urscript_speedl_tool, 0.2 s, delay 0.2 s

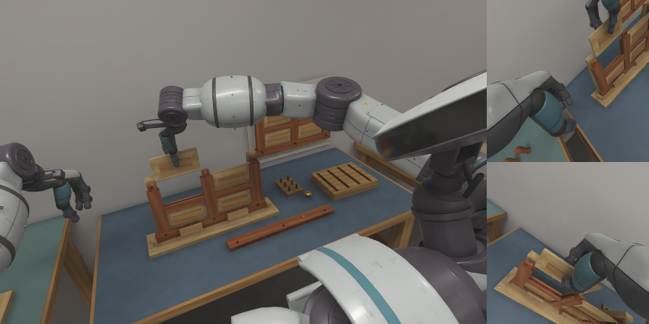R -280 456 841, 2 100 0, -42 1 91, 8, tips 22 44 153, 33 73 154, 8 72 154. L -515 475 619, 0 100 0, 8 0 -100, 34, tips 21 -31 153, 33 -85 155, 9 -85 155. Base. Camera 1610, -4 50 87, 100 9 0

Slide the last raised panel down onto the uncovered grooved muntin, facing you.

speedl(in_tool([0.002, 0.000, 0.058, 0.00, 0.00, 0.00]), a=5) # right
rq_move(255) # right
set_thumb([0.000, 0.000, 0.000]) # right
set_index([0.000, 0.000, 0.000]) # right
set_middle([0.000, 0.000, 0.000]) # right
speedl(in_tool([0.000, 0.000, 0.000, 0.00, 0.00, 0.00]), a=5) # left
rq_move(182) # left
set_thumb([0.000, 0.000, 0.000]) # left
set_index([0.000, 0.000, 0.000]) # left
set_middle([0.000, 0.000, 0.000]) # left
set_base([0.000, 0.000, 0.00])
